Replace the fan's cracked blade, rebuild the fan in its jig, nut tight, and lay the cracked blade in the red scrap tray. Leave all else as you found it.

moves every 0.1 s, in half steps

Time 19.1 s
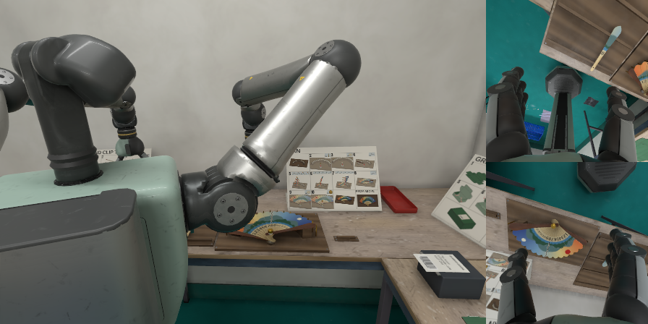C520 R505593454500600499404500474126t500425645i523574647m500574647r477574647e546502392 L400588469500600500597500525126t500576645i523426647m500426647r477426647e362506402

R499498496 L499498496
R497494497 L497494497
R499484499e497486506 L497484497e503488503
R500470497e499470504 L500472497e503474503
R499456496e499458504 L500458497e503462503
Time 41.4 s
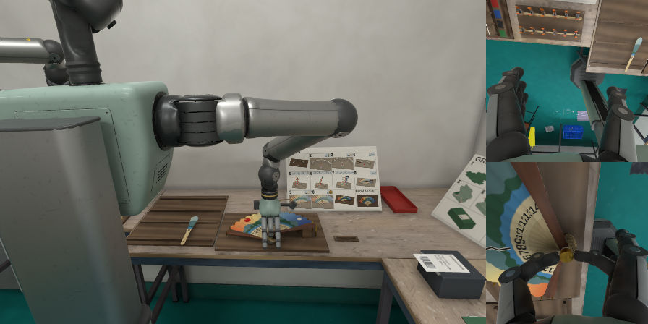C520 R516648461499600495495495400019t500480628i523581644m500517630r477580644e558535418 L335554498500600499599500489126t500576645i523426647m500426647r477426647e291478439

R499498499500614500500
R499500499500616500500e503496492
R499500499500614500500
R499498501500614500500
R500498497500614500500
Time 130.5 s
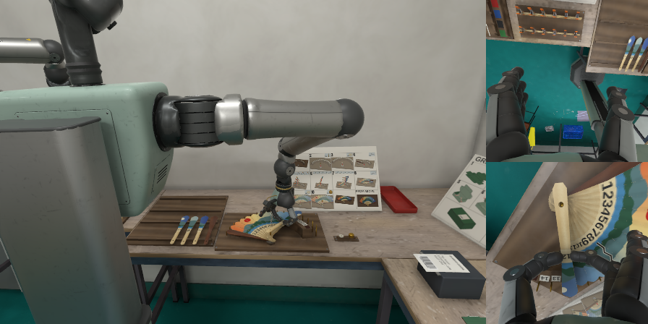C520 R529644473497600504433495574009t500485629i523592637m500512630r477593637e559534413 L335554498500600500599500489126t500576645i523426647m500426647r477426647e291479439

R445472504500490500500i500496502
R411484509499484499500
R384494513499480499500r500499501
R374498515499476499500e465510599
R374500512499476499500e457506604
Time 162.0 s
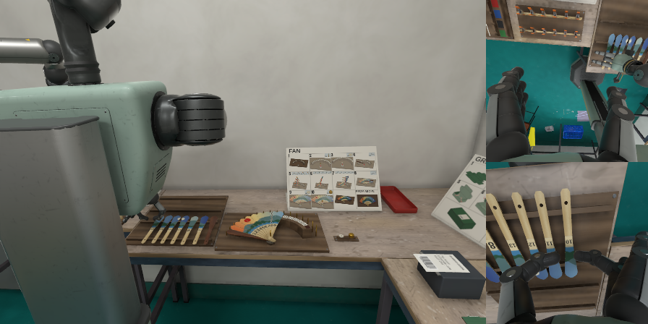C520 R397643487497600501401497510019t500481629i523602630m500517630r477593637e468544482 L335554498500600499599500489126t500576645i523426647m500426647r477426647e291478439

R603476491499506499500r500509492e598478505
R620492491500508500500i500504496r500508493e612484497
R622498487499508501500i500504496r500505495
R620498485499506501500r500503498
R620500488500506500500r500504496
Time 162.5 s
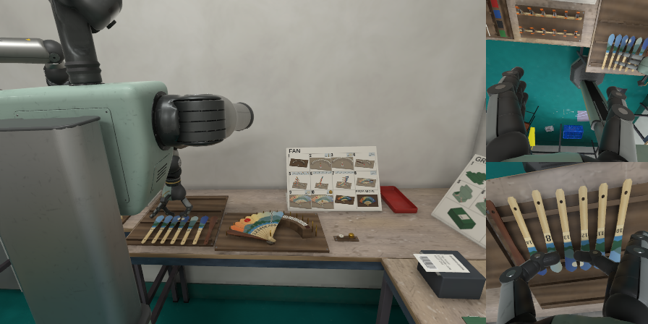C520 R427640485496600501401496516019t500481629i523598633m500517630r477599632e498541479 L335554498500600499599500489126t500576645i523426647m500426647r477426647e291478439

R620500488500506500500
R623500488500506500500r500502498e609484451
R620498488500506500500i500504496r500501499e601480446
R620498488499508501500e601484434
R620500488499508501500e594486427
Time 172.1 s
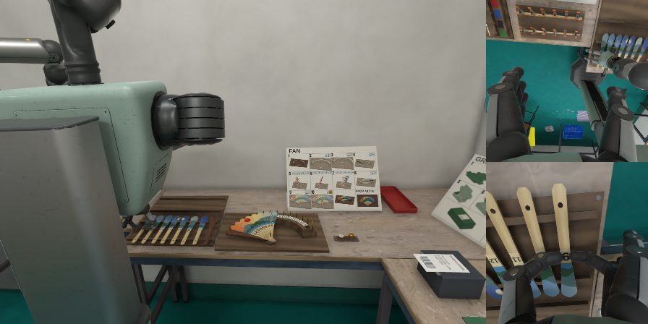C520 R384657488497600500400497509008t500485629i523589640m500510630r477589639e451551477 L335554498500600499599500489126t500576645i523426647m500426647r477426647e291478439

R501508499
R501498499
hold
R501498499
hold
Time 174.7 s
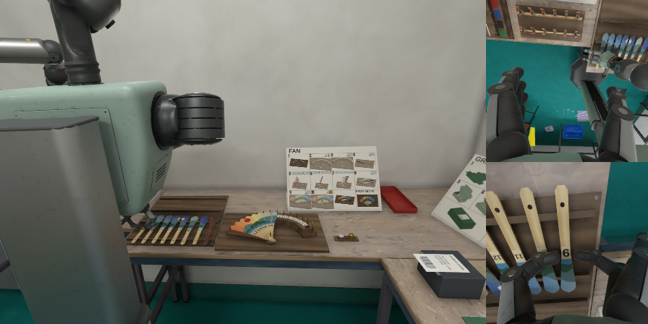C520 R384653489497600501400497509019t500481629i523602630m500518631r477601631e452549478 L335554498500600499599500489126t500576645i523426647m500426647r477426647e291478439

R514424494
R547434493
R586462491499502499500r500502498
R610484490497504500500e606486514
R619494490e610486507
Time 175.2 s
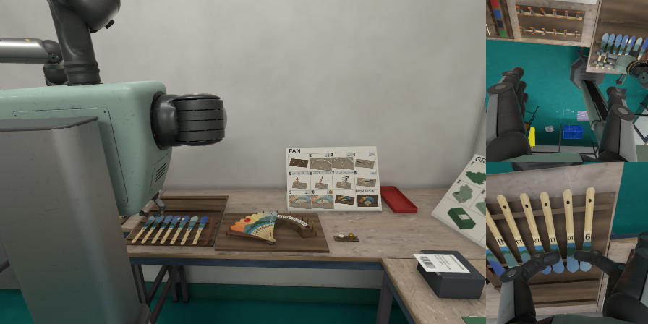C520 R400640487497600501401497511019t500481629i523602629m500518631r477601631e471542482 L335554498500600499599500489126t500576645i523426647m500426647r477426647e291478439

R619498490500502500500
R616500490500502500500
R616500487r500503497
R617498488499502501500
R617498488e606484466
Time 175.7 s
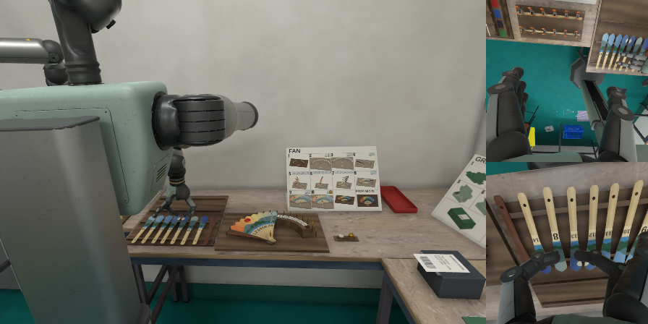C520 R431640485496600501401496512019t500481629i523602629m500518631r477601631e502540478 L335554498500600499599500489126t500576645i523426647m500426647r477426647e291478439

R617500488500502500500
R617500488500502500500
R617500488
R616498490500502500500
R619498490e587482429
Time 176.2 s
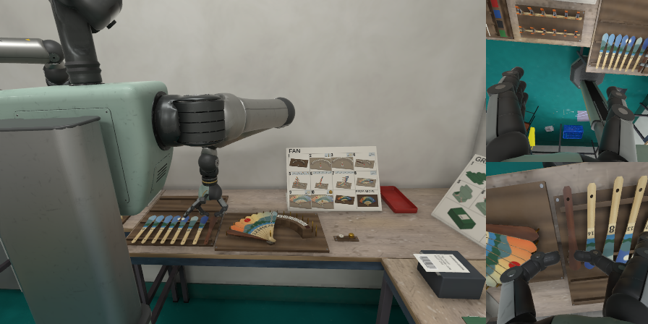C520 R463640483496600501401496514019t500481629i523602629m500518631r477601631e530536462 L335554498500600499599500489126t500576645i523426647m500426647r477426647e291478439

R619500490500502500500e580480424
R617498488499504501500
R617500488
R616498490500502500500
R616498490
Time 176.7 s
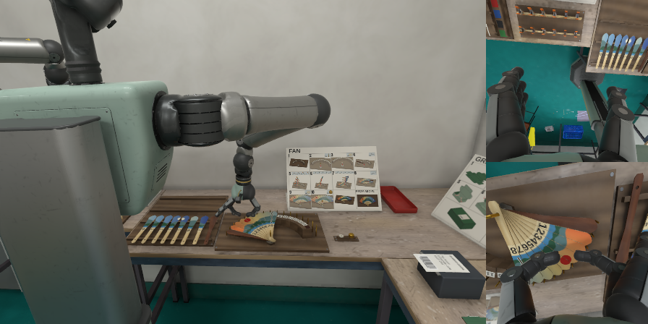C520 R495640480495600501401495516019t500481629i523602629m500518631r477601631e550533439 L335554498500600499599500489126t500576645i523426647m500426647r477426647e291478439

R615500491500502500500
R600514491500502500500e526492444
R584532491
R552542493
R520544497
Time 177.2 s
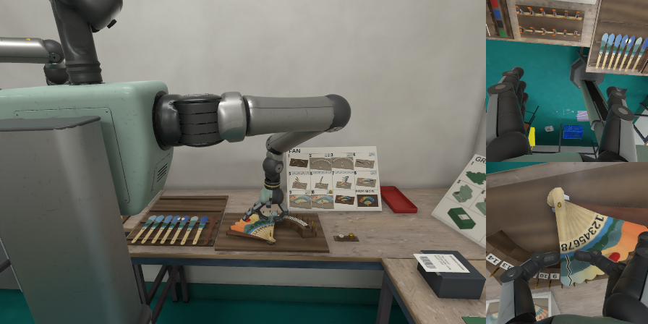C520 R519646478495600501402495517019t500481629i523602629m500518631r477601631e556533425 L335554498500600500599500489126t500576645i523426647m500426647r477426647e291478439

R503530500
hold
hold
hold
R500498497
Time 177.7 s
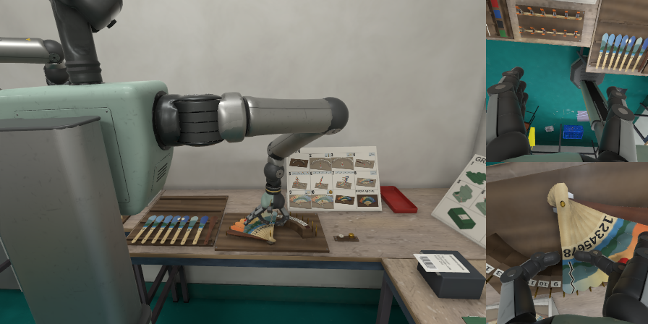C520 R520650478495600501402495517019t500481629i523602629m500518631r477601631e555534427 L335554498500600500599500489126t500576645i523426647m500426647r477426647e291478439

hold
R499500499
R496500499
hold
hold
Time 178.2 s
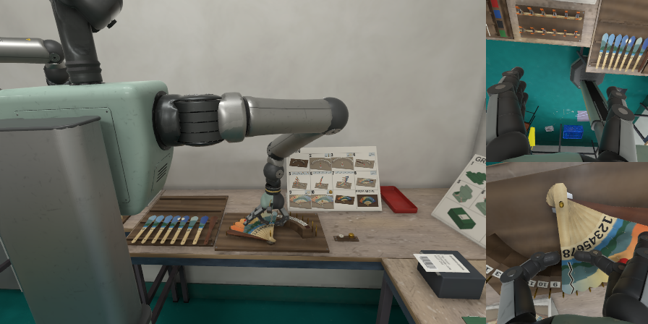C520 R519651478495600501402495517019t500481629i523602629m500518631r477601631e555534427 L335554498500600499599500489126t500576645i523426647m500426647r477426647e291478439

hold
hold
R500504497500502500500
R501508496
R500508497
R501508499
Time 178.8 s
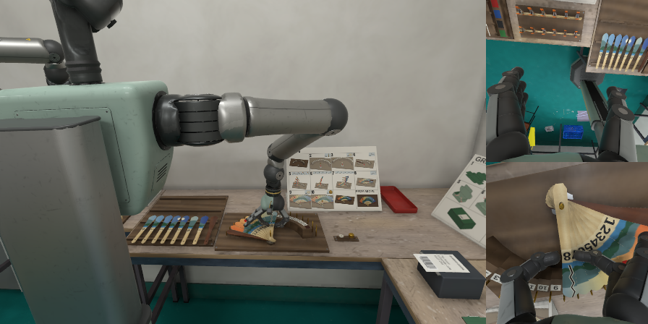C520 R519652478495600501402495518019t500481629i523602629m500518631r477601631e555535427 L335554498500600500599500489126t500576645i523426647m500426647r477426647e291478439

R501508499
R499498499
R500496497
Rm500500501
hold
hold
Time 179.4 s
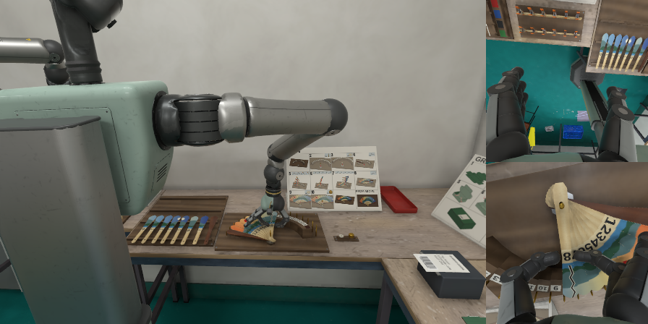C520 R519652478495600501402495518019t500481629i523602629m500517630r477601631e555535427 L335554498500600499599500489126t500576645i523426647m500426647r477426647e291478439

hold
Rt500502500m500499501r500502498
Rt500505500m500496500
Rm500495500
Rt500504500m500495500
Rt500504500m500495500
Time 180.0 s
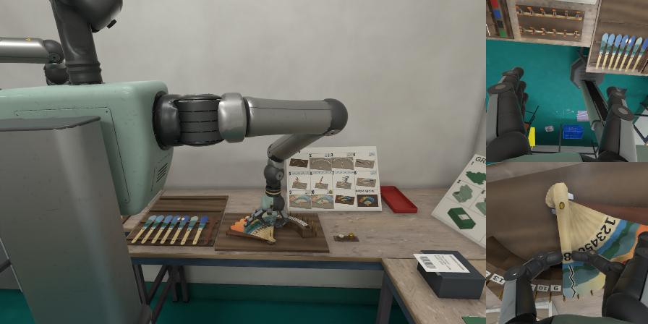C520 R519652478495600501402495518010t500485629i523602629m500513630r477600632e555535427 L335554498500600499599500489126t500576645i523426647m500426647r477426647e291478439

Rm500495501
Rt500500499m500498499r500502498
Rt500500498i500495504m500497498r500499500
R500500497i500494505m500497497r500498502
R500488497t500503499i500494505m500495498r500498502
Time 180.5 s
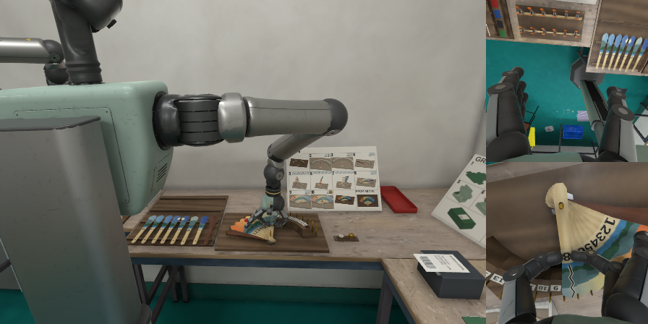C520 R519652478495600500402495518009t500485629i523598633m500512630r477596635e555535427 L335554498500600499599500489126t500576645i523426647m500426647r477426647e291478439

R500476497i500494504r500499501
R499468499i500494505
R497466500i500494504r500499501
R497462500i500495503
R493460499
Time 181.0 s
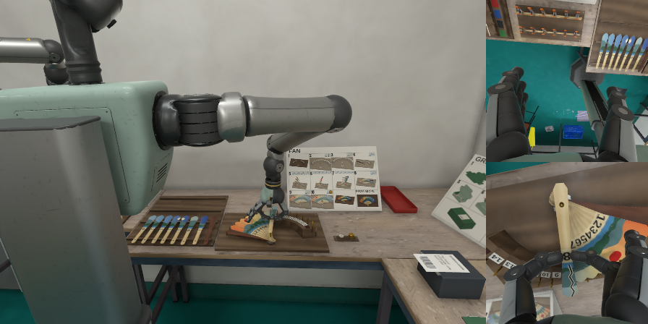C520 R519643478495600501402495518009t500486629i523589639m500512631r477595635e556532424 L335554498500600499599500489126t500576645i523426647m500426647r477426647e291478439

R459470504500498500500
R418484511
R390494513500496500500e465504579
R377498515500494500500e454502593
R377498515500494500500
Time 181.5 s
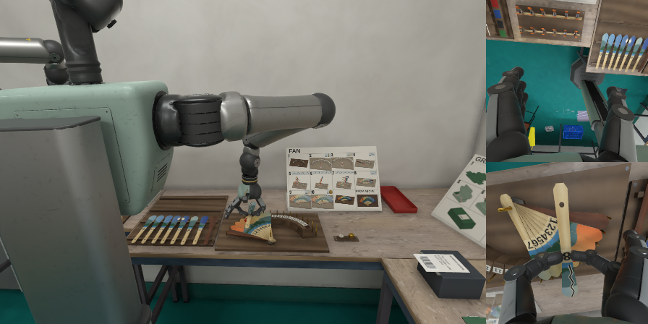C520 R494641482495600501401495514009t500486629i523589639m500512631r477595635e550532438 L335554498500600499599500489126t500576645i523426647m500426647r477426647e291478439

R378498516500494500500
R382498526500496500500
R387498542500496500500
R396498560500496500500e409504587
R409498578500496500500
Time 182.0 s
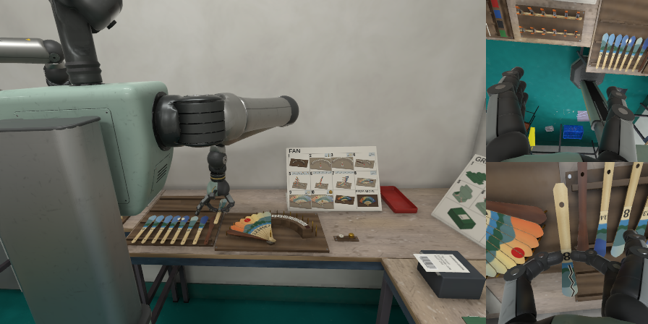C520 R464640493496600500401496510009t500486629i523589639m500512631r477595635e530535463 L335554498500600500599500489126t500576645i523426647m500426647r477426647e291478439

R427498597
R445498607
R461496614503500500500
R471496616e408500543
R476500616501500499500e396498537
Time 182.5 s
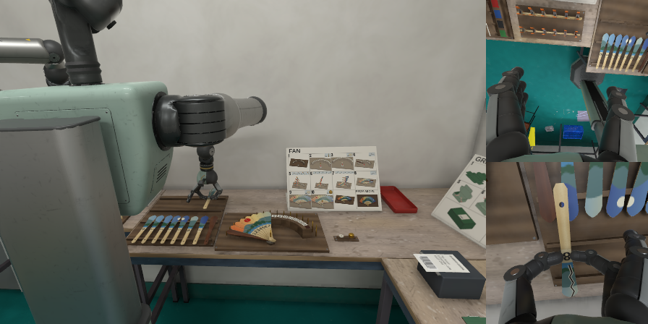C520 R451641523496600499401496510009t500486629i523589639m500512631r477595635e506536477 L335554498500600500599500489126t500576645i523426647m500426647r477426647e291478439

R478508612
R485534582
R494556548504500499500
R501562518
R504552504
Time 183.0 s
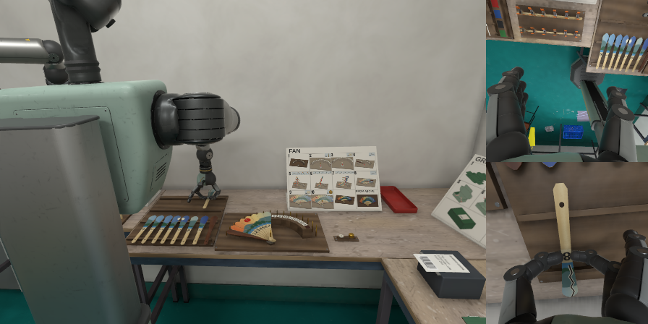C520 R448653539497600500401497510009t500486629i523589639m500512631r477595635e483543482 L335554498500600499599500489126t500576645i523426647m500426647r477426647e291478439

R504532499
R504510496
hold
hold
hold
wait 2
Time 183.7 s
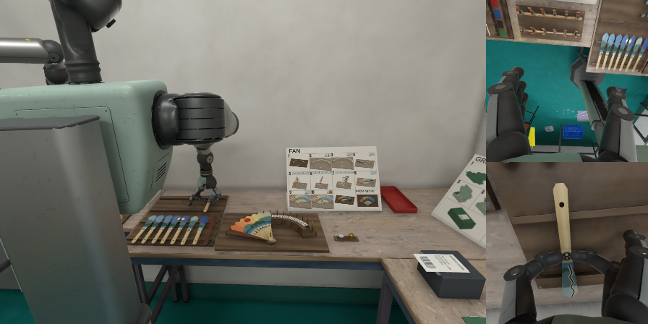C520 R448656539497600500401497510009t500486629i523589639m500512631r477595635e482546481 L335554498500600499599500489126t500576645i523426647m500426647r477426647e291478439

R504498496t500502499m500495496
hold
hold
hold
R503500497
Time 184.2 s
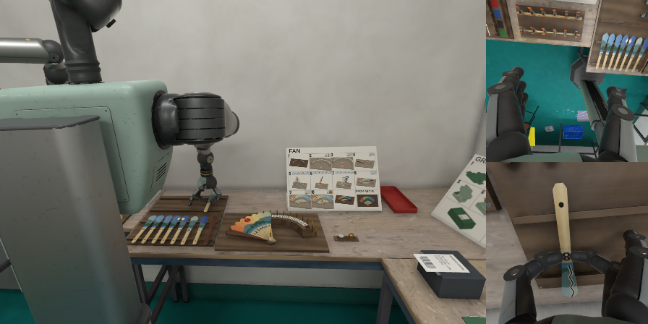C520 R448656539497600501401497510009t500485629i523589639m500512630r477595635e482546481 L335554498500600499599500489126t500576645i523426647m500426647r477426647e291478439

R503504497
R501506496
R501506496
R503506497
R503506497
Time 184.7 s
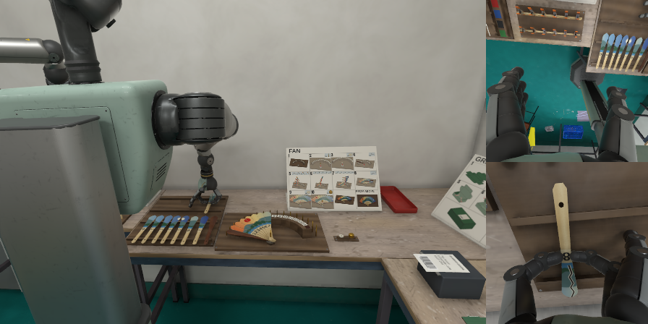C520 R449658539497600500401497510009t500485629i523589639m500512630r477595635e481548481 L335554498500600499599500489126t500576645i523426647m500426647r477426647e291478439

R500504497
R500502497
R501498496
hold
hold
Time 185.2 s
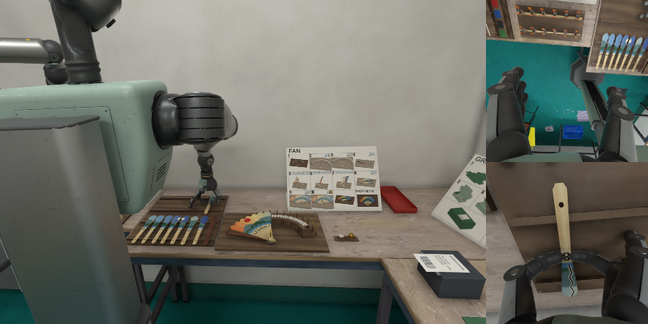C520 R448658539497600500401497510009t500485629i523589639m500512630r477595635e481548481 L335554498500600499599500489126t500576645i523426647m500426647r477426647e291478439

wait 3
Rt500502499m500496498
Rt500501500m500499500
Rt500499500m500501500
hold
Rt500498500m500501500
Rt500498500i500502499m500503500r500501499
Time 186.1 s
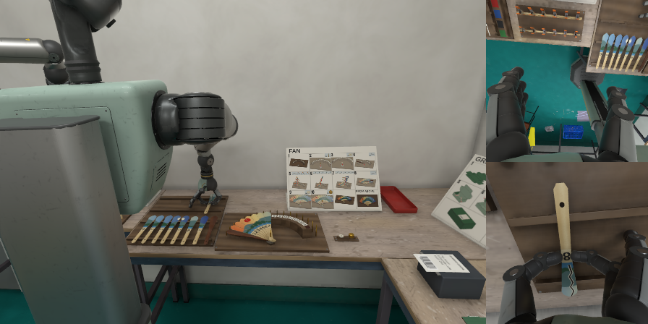C520 R448658539497600500401497510011t500484629i523589639m500513630r477595635e481548481 L335554498500600499599500489126t500576645i523426647m500426647r477426647e291478439

Rt500496500i500508495m500505500r500504497
Ri500509494r500505496
Ri500509493r500507494
Ri500507495r500504496
Rr500503497
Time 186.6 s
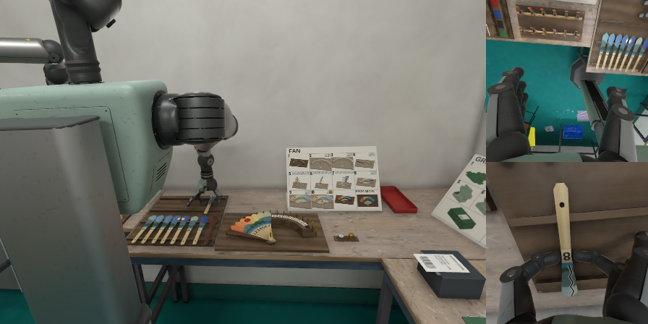C520 R448658539497600500401497510019t500481629i523601631m500517630r477599632e481548481 L335554498500600499599500489126t500576645i523426647m500426647r477426647e291478439

Ri500503498r500504497
Rr500504496
hold
hold
R501478496i500501499
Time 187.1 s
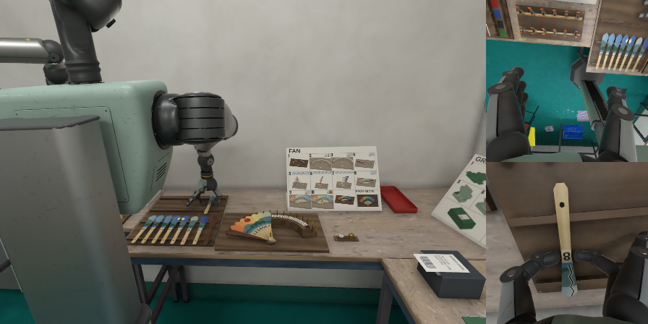C520 R448658539497600500401497510019t500480629i523602630m500517630r477602629e481548481 L335554498500600499599500489126t500576645i523426647m500426647r477426647e291478439

R501456496
R503434494
R503426483
R510438453499500499500
R518460418
